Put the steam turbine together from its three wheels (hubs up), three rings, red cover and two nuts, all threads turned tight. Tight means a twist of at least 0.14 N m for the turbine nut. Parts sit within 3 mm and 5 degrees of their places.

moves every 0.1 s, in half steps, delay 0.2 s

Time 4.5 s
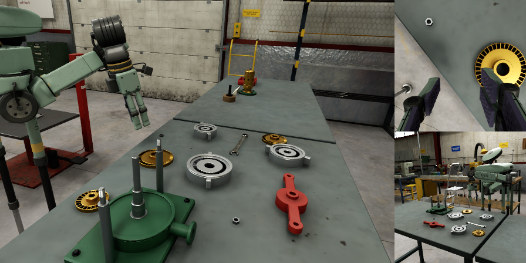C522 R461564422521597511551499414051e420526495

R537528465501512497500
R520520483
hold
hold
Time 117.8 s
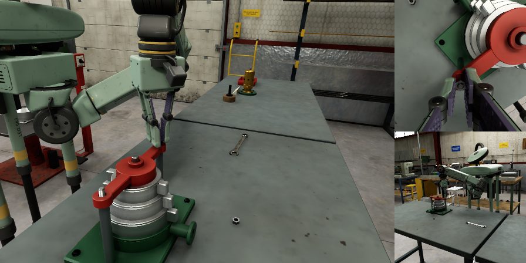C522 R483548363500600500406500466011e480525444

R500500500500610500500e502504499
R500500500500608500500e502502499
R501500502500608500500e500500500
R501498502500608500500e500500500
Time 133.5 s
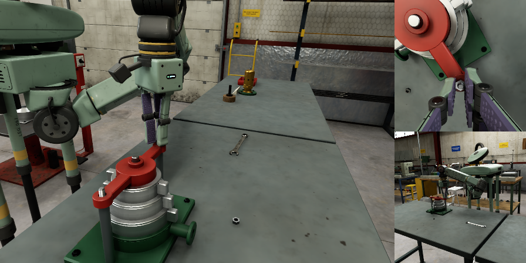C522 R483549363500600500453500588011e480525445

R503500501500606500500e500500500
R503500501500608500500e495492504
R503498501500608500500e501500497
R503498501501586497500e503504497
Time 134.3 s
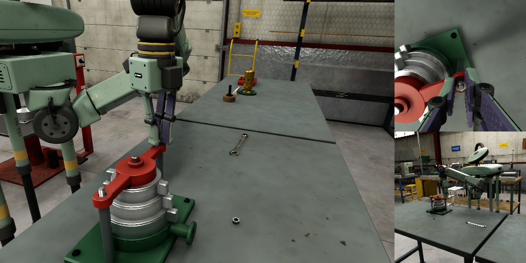C522 R483549363500600500563500578012e480526444

R504498501500502500514
hold
hold
R504500499499500498500
hold
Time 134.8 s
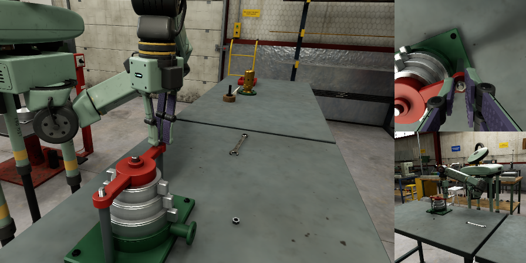C522 R483549363500600500563500577019e480526444

hold
R500486500
R500462500
R513462496500490500500
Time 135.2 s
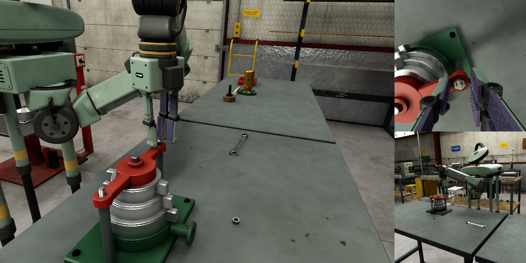C522 R483549363500600500563500577026e480526444

R536486488500470500500
R549510484500454500500e492482490
R546518485500448500500
R538520488499444498500
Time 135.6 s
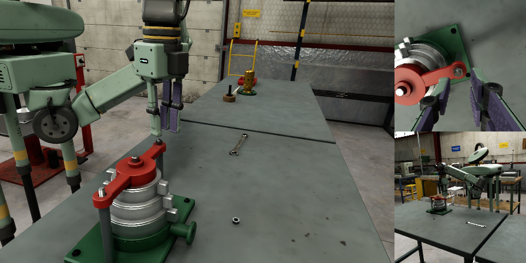C522 R488543361500600500552500586026e479521441

R536522488499442498500
R536524488500442500500
R534524489500442500500
R534524489499442498500
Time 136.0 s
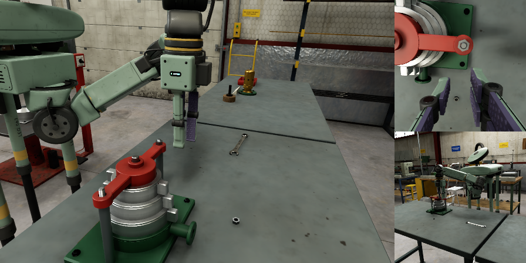C522 R497548358500600500513500599026e478519440

R535524491499442498500
R532524489499442498500e511514490
R532524489500442500500e515518487
R532526489498442501500
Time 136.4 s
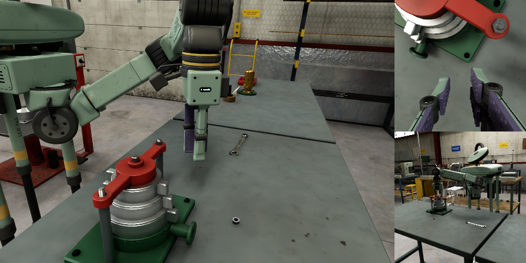C522 R504553356500600501471500596026e479519438

R532526489499444498500
R530526490499444498500
R530526490500442500500e515522487
R530528490500442500500e518530486
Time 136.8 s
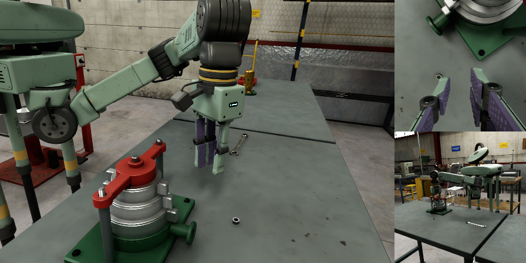C522 R511559354500600501434500575026e480520435

R532530489500442500500e510516486
R530530490499444498500
R529530491499446498500
R529536491499454498500
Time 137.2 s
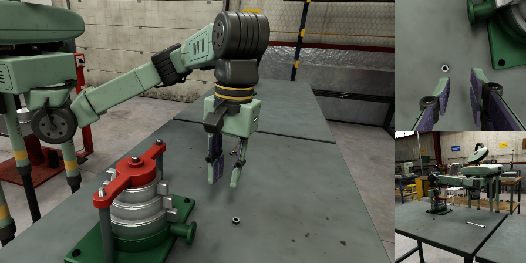C522 R518565352500600501408499540026e483524432

R525542492500470500500
R515536495500484500500
R506516498
hold
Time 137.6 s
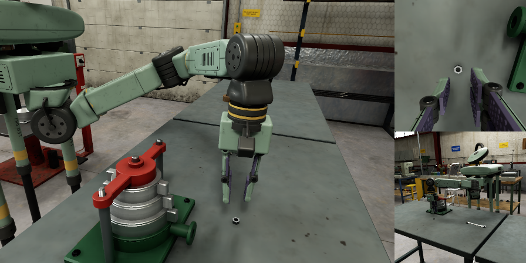C522 R523573350500600501401500512026e484527429

hold
R500500500
R500504500500498500500
R500518500500496500500
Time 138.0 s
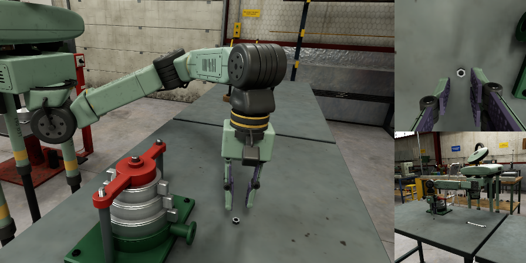C522 R523574350500600500401500511026e484527430

R497534499500492500500
R497540499498492501500
R499536498498492501500
R500528500
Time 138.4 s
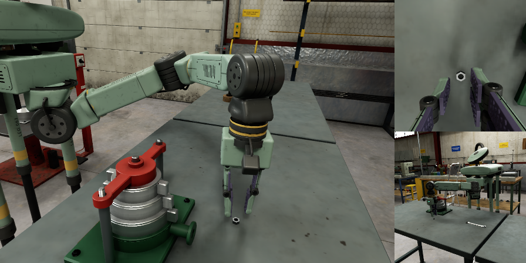C522 R523580349500600500400500506026e485529431

R499522498
R500514500
hold
hold
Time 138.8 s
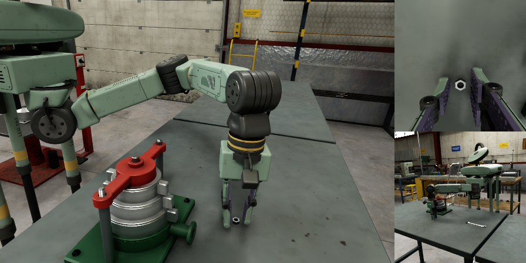C522 R523585349500600500400500504026e486531431

hold
R500498500500500500474
hold
hold
hold
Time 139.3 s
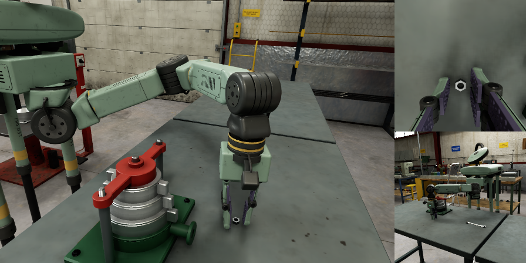C522 R523584349500600500400500504022e486531431

hold
hold
hold
hold
